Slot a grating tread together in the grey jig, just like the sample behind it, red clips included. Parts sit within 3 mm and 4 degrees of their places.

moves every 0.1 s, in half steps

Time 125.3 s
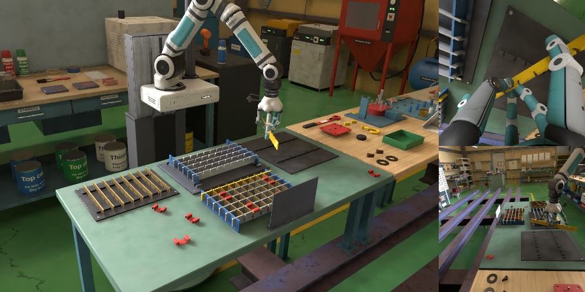C524 R555646632501600500599499510002t500492647i589471645m507507647r495507648l411471645e486516665

R413492471500536500500
R413492471498536500500
R413492473498536502500
R415494473500536502500
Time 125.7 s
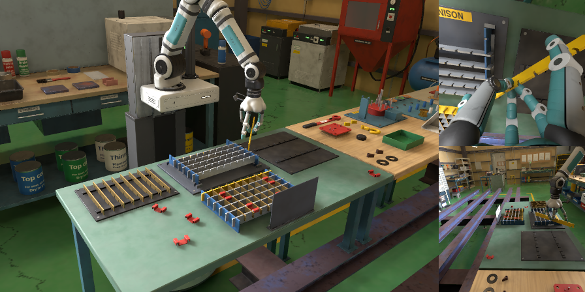C524 R536645625501600499598499482002t500492647i589471645m507507647r495507648l411471645e476511666

R415496471500536500500
R415498471498536500500
R415498471498536500500
R415500471500536500500
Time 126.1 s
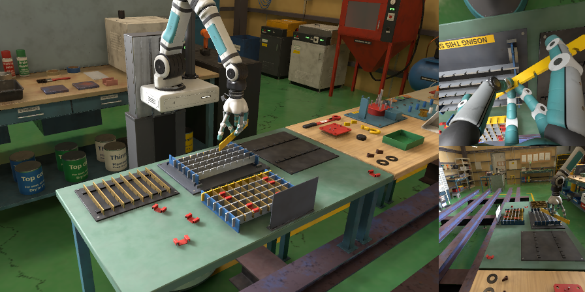C524 R518645619502600498590498456002t500492647i589471645m507507647r495507648l411471645e466508666

R413502471500536500500
R413502471498536502500
R415506473498536502500
R419508473500534500500
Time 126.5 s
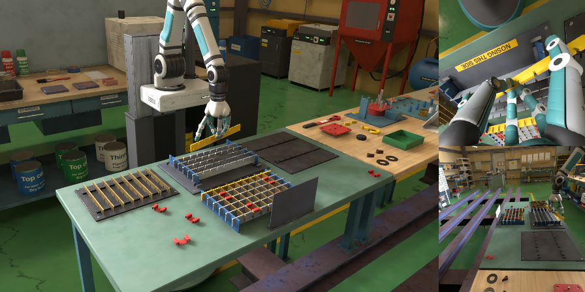C524 R502647613501600498576498435002t500492647i589471645m507507647r495507648l411471645e459507666

R427512477500530500500
R439514480498524502500
R455514486498518502500
R470512489498512502500
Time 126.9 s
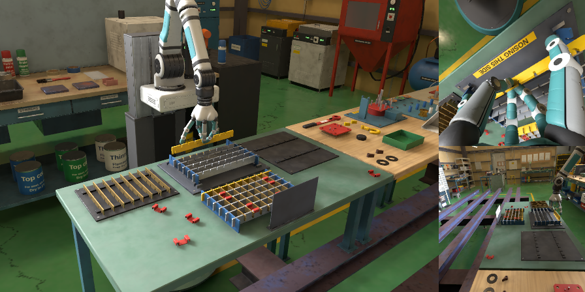C524 R489650609501600497563498422002t500492647i589471645m507507647r495507648l411471645e457507664

R484508495500508502500
R494504498
R498500500
hold
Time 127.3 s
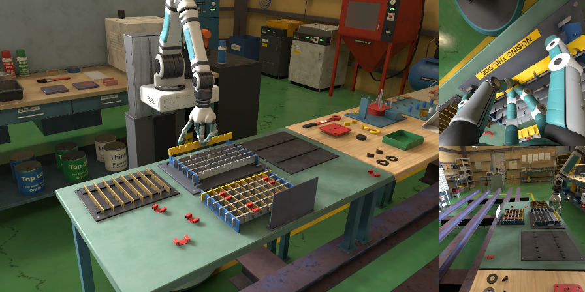C524 R487652608500600498560498420002t500492647i589471645m507507647r495507648l411471645e457507662

hold
R498498500
hold
hold
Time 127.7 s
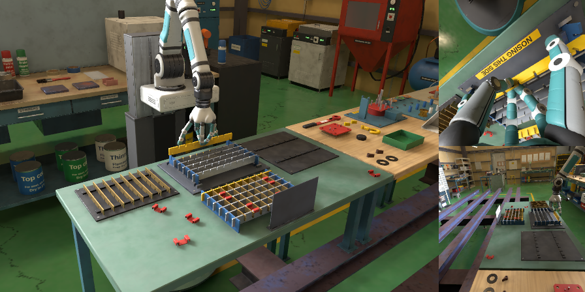C524 R487652608499600498560498420002t500492647i589471645m507507647r495507648l411471645e457507662

hold
R498498502500500498500
R498500502t500509495m491490492
R498504500
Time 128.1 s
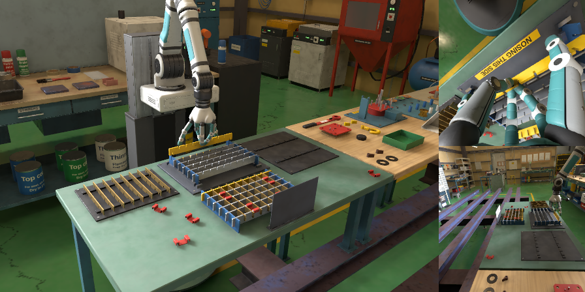C524 R487653608500600497560498420002t500492647i589471645m506507647r495507648l411471645e457507662

R498506500
R498508500m493492494
R496508500
R498508500
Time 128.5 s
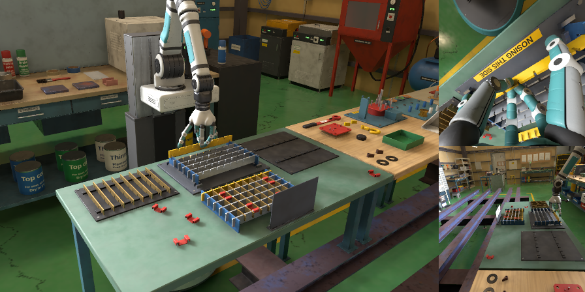C524 R486655608500600498560498420002t500492647i589471645m507507647r495507648l411471645e458508660

R498508502
R498508502
R498508500
R498506500
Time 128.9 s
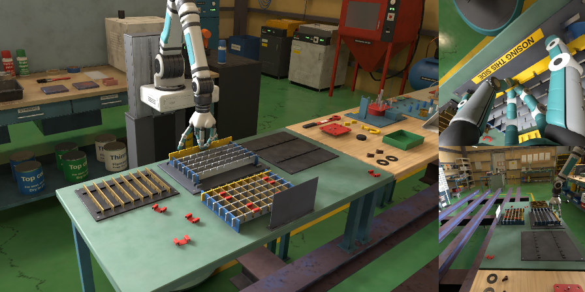C524 R487657608500600498560498420002t500492647i589471645m507507647r495507648l411471645e459509658

R498508500
R498508502
R498508502
R498508502
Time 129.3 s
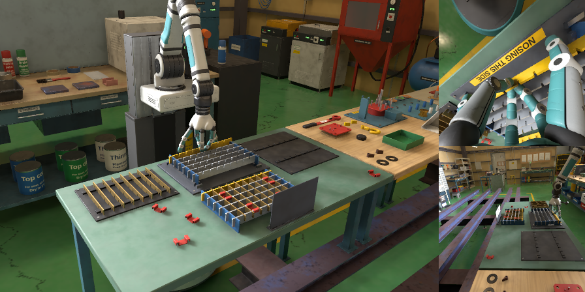C524 R487660608500600498560498420002t500492647i589471645m507507647r495507648l411471645e461510656

R498508500
R498506502
R498502502
hold
hold
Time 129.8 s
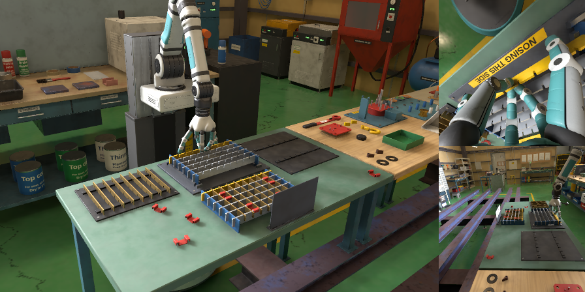C524 R487661608500600497560498420002t500492647i589471645m507507647r495507648l411471645e461510654

R498500500t500505497m496496497r504495496
Rt500499500m500499500r500499500
Rm500501500r500501500
Rm500501500r500501500
Rt500500499m500501499r500501499
Rt500499499m500501499r499501499
Rt500495500i502500499m502504500r497504500l498499499
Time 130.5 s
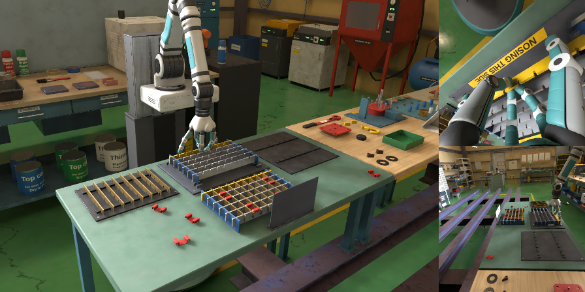C524 R487661608500600498560498420007t500489647i589471645m508509647r493509647l411471645e461511654

Rt500493500i512496494m502504500r497505500l488496493
Rt500495500i513496492r498504500l487496492
Rt500498500i513496492r499502499l487496492
Ri512496491m500501500l488496491
